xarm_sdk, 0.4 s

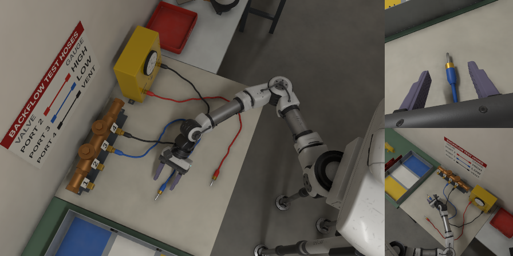R 714 218 50, 6 82 -57, 100 -8 0, 60. Camera 527 421 1279, 15 -33 -93, -89 -46 3
arm.set_servo_cartesian([714.3, 217.6, 50.1, -179.9, -55.0, 85.6])
arm.set_gripper_position(465)

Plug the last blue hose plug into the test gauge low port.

arm.set_servo_cartesian([714.0, 220.9, 42.9, -179.9, -55.0, 86.9])
